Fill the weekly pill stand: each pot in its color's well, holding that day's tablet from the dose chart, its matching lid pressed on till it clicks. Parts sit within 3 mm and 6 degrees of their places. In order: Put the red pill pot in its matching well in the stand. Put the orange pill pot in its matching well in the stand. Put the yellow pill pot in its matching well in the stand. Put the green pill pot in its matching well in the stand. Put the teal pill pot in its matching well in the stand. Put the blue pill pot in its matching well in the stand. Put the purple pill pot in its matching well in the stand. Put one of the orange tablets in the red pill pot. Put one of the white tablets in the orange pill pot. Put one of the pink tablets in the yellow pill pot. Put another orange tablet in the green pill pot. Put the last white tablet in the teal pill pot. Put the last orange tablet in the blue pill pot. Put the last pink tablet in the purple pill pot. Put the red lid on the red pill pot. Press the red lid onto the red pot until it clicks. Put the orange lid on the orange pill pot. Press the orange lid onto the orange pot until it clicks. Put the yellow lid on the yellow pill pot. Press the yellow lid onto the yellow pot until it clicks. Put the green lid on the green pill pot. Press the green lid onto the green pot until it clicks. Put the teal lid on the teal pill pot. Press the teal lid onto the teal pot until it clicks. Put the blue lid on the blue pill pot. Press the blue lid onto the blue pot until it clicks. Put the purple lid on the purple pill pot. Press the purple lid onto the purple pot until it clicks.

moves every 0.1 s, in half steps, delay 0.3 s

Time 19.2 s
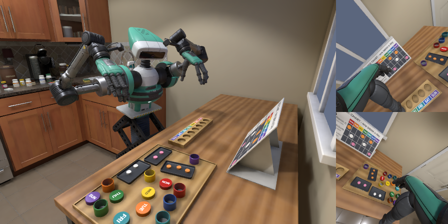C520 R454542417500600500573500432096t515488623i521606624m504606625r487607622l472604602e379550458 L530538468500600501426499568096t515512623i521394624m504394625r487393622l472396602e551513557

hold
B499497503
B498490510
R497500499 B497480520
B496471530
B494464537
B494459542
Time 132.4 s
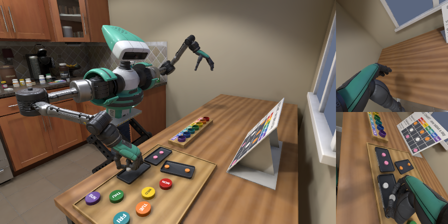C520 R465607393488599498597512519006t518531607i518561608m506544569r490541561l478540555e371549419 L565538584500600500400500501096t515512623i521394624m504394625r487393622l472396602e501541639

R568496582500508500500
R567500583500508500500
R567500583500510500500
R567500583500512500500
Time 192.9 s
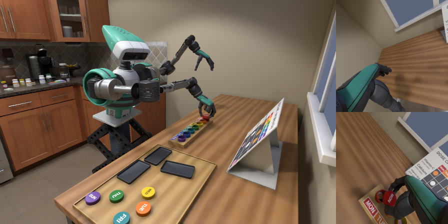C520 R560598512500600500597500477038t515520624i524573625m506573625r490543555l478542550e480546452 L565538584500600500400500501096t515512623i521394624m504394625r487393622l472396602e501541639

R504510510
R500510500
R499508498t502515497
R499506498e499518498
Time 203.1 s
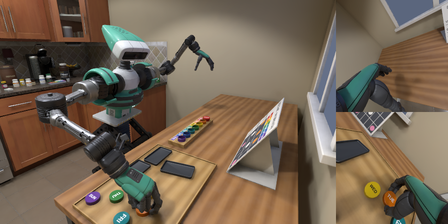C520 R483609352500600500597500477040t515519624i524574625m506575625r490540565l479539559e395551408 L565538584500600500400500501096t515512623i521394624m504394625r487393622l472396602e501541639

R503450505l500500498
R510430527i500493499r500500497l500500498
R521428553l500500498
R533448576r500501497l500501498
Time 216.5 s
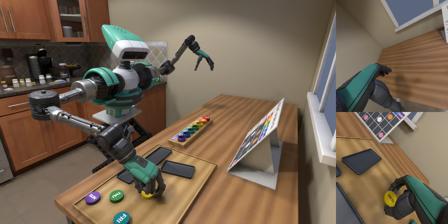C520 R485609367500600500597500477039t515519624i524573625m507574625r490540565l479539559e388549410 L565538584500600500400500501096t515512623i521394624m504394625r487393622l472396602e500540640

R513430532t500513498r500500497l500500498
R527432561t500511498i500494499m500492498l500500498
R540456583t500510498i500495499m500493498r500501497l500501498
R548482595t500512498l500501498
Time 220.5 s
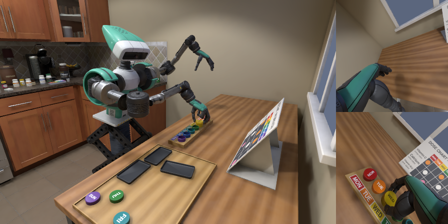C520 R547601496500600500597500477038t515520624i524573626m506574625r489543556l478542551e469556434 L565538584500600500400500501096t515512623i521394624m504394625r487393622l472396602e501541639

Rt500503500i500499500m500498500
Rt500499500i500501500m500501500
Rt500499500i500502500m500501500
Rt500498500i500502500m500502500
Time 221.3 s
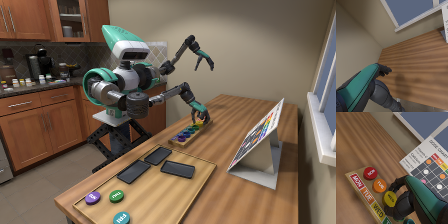C520 R547603496500600500597500477042t515518625i524575626m506576625r489543556l478542551e469557434 L565538584500600500400500501096t515512623i521394624m504394625r487393622l472396602e501541639

Rr500499504l500498504
Rr501498504l501498506
Rr500499505
Rl501499504
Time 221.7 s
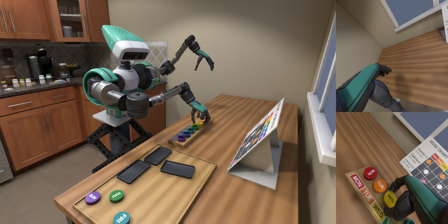C520 R547603496500600500597500477048t515515624i524578626m506578625r490541559l478540554e469557434 L565538584500600500400500501096t515512623i521394624m504394625r487393622l472396602e501541639

Rr500501503
Rr500500502
R500496500r500500501
R500484500
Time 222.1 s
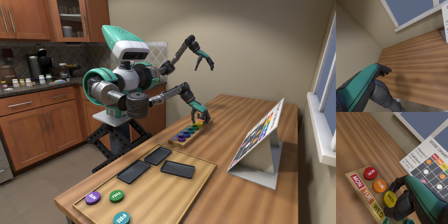C520 R547603496500600500597500477048t515515624i524578626m506578625r490540565l479539559e469557434 L565538584500600500400500501096t515512623i521394624m504394625r487393622l472396602e501541639

R499474498t500503500i500497500m500497500
R497480499t500509500i500491500m500491500
R496490498t500512500i500487500m500488500
Rt500512500i500488500m500489500
Rt500504500i500493500m500495500
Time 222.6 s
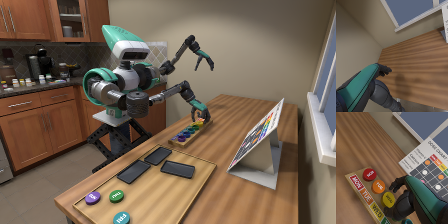C520 R547600496500600500597500477047t515516624i524578626m506578625r490540566l479539559e469556434 L565538584500600500400500501096t515512623i521394624m504394625r487393622l472396602e501541639

Rt500504500m500497500
Rt500503499i500498499m500498499
R500502500t501509497i499495498m500495498r500501498l500501498
R500504500t500501500i500501500m500499500r500501500l500501500
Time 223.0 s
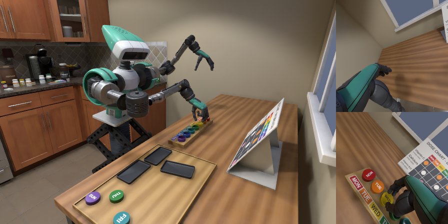C520 R547599495500600500597500477022t515528625i524564626m506565625r490540566l479539559e469555434 L565538584500600500400500501096t515512623i521394624m504394625r487393622l472396602e501541639

R498506501i500502501r500500501
R498508501m500502501
R500514500e500500500
R500520500
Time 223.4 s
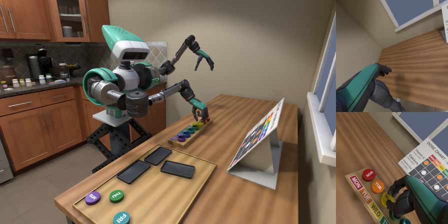C520 R547599495500600500597500477012t515534623i523560624m506561624r490541565l478539558e469556434 L565538584500600500400500501096t515512623i521394624m504394625r487393622l472396602e501541639

R499526498
R499532498
R499532498t501501500
hold
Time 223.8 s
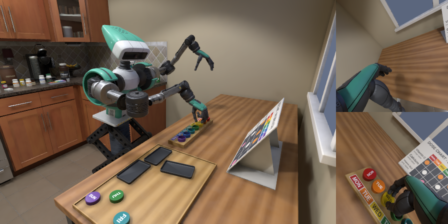C520 R547600495501600500597499477018t514530624i523562625m506563625r490540566l478540559e469556434 L565538584500600500400500501096t515512623i521394624m504394625r487393622l472396602e501541639

hold
R499520498i501502500
R499508498m500501501
R499494498
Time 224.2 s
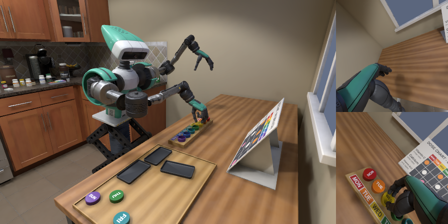C520 R547601495502600501597499477018t514530624i523563625m506563625r490540566l478540559e469556434 L564538584500600500400500501096t515512623i521394624m504394625r487393622l472396602e501541639

R498482497t501497500i501505500m500504501
R487472480t501491500i500509500m500509500
R472474459t500486500i499513500m500513500e469484463
R455484432t499487500i499511500m500512499e446488444
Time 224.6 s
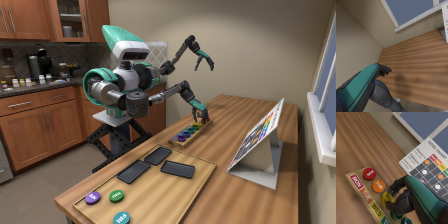C520 R547600495500600500597500477019t515531624i524564625m506564626r490540566l478540559e469556434 L565538584500600500400500501096t515512623i521394624m504394625r487393622l472396602e501541639

R445492412e428496434
R440496405t500496500l500499500e413498432
R438500405498500501500m500501500e407500438
R438500405e399496445
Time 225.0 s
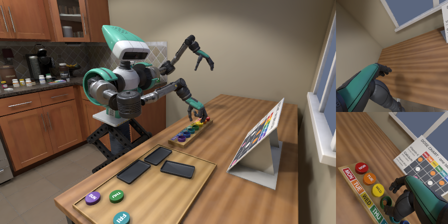C520 R540595484500600500597500476046t515517624i524578625m506578625r490540566l478540559e462554426 L565538584500600500400500501096t515512623i521394624m504394625r487393622l472396602e501541639

R439502406
R439498403
R438500405
R438500405
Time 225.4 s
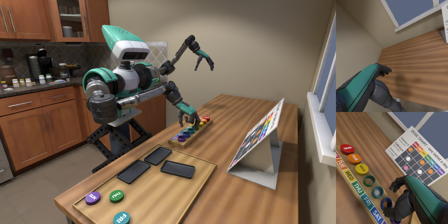C520 R526595464501600500597499476050t515514624i524579625m506579625r490540566l478539560e442553412 L565538584500600500400500501096t515512623i521394624m504394625r487393622l472396602e501541639

R439502406
R440502405
R440504405
R439504406
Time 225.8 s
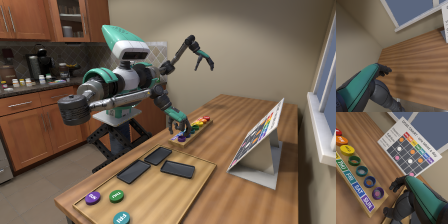C520 R512595443500600500597500476050t515514624i524579625m506579625r490540566l478539560e417552406 L565538584500600500400500501096t515512623i521394624m504394625r487393622l472396602e501541639

R438504405
R438506405
R439508406
R439508406e442492525
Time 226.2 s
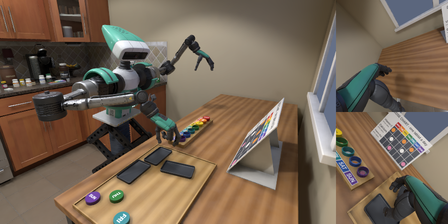C520 R499596422500600500597500476050t515514624i524579625m506579625r490540566l478539560e394550408 L565538584500600500400500501096t515512623i521394624m504394625r487393622l472396602e501541639

R440506405
R440506405500498500500
R439508406
R439508406
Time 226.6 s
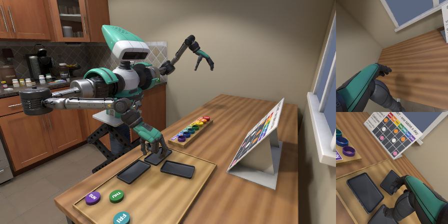C520 R485598402500600500597500476050t515514624i524579625m506579625r490540566l478539560e379546414 L565538584500600500400500501096t515512623i521394624m504394625r487393622l472396602e501541639

R440508408
R441508410e490504506
R444508415e497508502
R456504431e500504500
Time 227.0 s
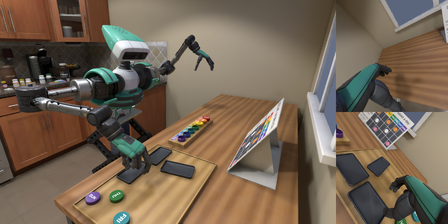C520 R472599381500600500597500477050t515514624i524579625m506579625r490540566l478539560e372545418 L565538584500600500400500501096t515512623i521394624m504394625r487393622l472396602e501541639

R470504453e502502499
R485502476e503502498
R496500493
hold
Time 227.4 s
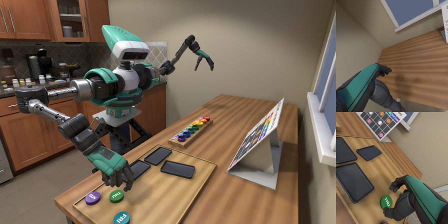C520 R461601364500600500597500477050t515514624i524579625m506579625r490540566l478539560e371546419 L565538584500600500400500501096t515512623i521394624m504394625r487393622l472396602e501541639

hold
hold
hold
hold
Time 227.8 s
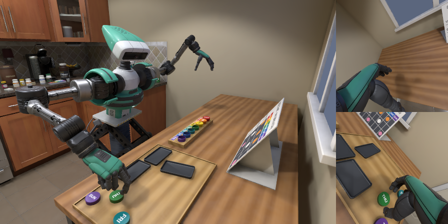C520 R459601362500600500597500477050t515514624i524579625m506579625r490540566l478539560e371546418 L565538584500600500400500501096t515512623i521394624m504394625r487393622l472396602e501541639

R503514505
R506530510
R505536508
R502532503t500503500i500497500m500498500
R500522500t500509500i500492500m500492500
R500514500t500512500i500488500m500488500
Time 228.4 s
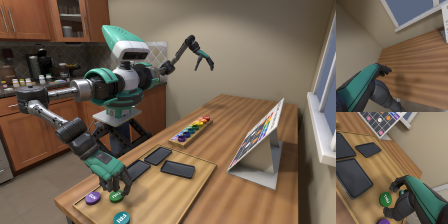C520 R460604363500600500597500477050t515514624i524579625m506579625r490540566l478539560e371546418 L565538584500600500400500501096t515512623i521394624m504394625r487393622l472396602e501541639

Rt500501500i500499500m500498500
Rt500507499i500500499m500500499r500500499l501501499
Rt501513497i499498499m500498498r500500497l501501497
Rt502515497i499495499m500495498
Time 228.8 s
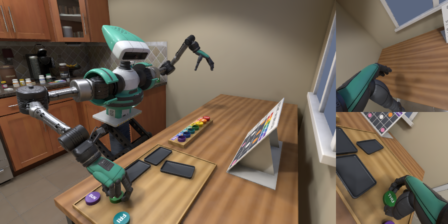C520 R461609364500600500597500477040t515519625i524573625m506574625r490540566l478539560e372546418 L565538584500600500400500501096t515512623i521394624m504394625r487393622l472396602e501541639

R499500498r500500497l501500497
R500478500t502513497i499492499m500492498r500500497
R503450505l500500498
R517434527t500509498i500495499m500495499r500500497l500500498
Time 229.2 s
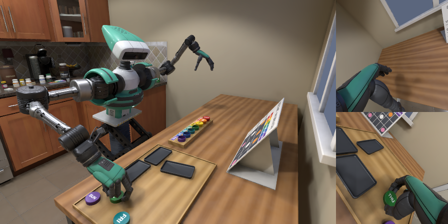C520 R460609364500600500597500477038t515521624i523574625m506575625r490540564l479540557e372546418 L565538584500600500400500501096t515512623i521394624m504394625r487393622l472396602e501541639

R532432551l500500498
R544452569r500501497l500501498
R553478580t501512498i499495499m500494499l500501498
R559494586t501513498i499494499r500501498l500501498
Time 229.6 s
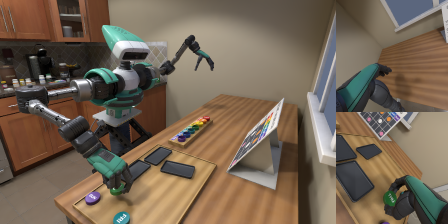C520 R462601366500600500597500477038t516521624i523573625m506574625r490540561l479540555e371546419 L565538584500600500400500501096t515512623i521394624m504394625r487393622l472396602e501541639

R560500588t501514497m499493498r500501498
R558500589l500501499
R558500589i499493499r500501499
R558500589r499501499
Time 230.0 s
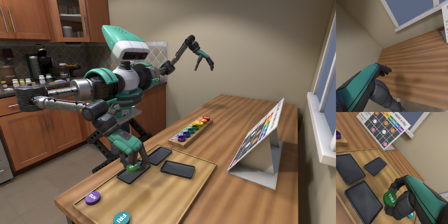C520 R473594383500600500597500477038t515521624i524573625m507574625r490541558l478541552e372545418 L565538584500600500400500501096t515512623i521394624m504394625r487393622l472396602e501541639

R560500588
R560502588
R558502589
R558502589
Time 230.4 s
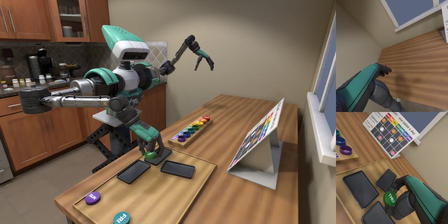C520 R486594402500600500597500477038t515521624i523573625m506574625r490542556l478542551e379546414 L565538584500600500400500501096t515512623i521394624m504394625r487393622l472396602e501541639

R558502589e582512479
R558504589t501511498i500494499m501494499r500501500e589508484
R560504588t501509499i500496499m501496499e598508490
R558506589
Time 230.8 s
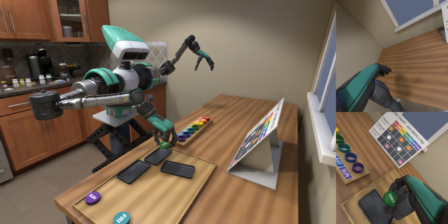C520 R501595424500600500597500477038t515521624i523573625m506574625r490542556l478542551e397550407 L565538584500600500400500501096t515512623i521394624m504394625r487393622l472396602e501541639

R559504586m500495499
R557506587
R558506589
R558506589e604506529
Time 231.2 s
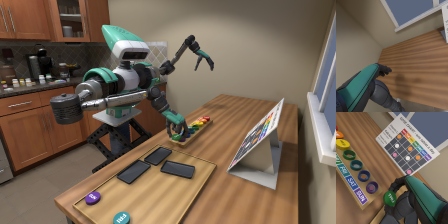C520 R514596443500600500597500477038t515520624i524573625m507574625r490543556l478542551e419553406 L565538584500600500400500501096t515512623i521394624m504394625r487393622l472396602e501541640

R558506589e601502536
R556504585e593504543
R552504579502502499500t501512498i499495500m499494499e584506547
R541502562t501514497i499494499m499493498
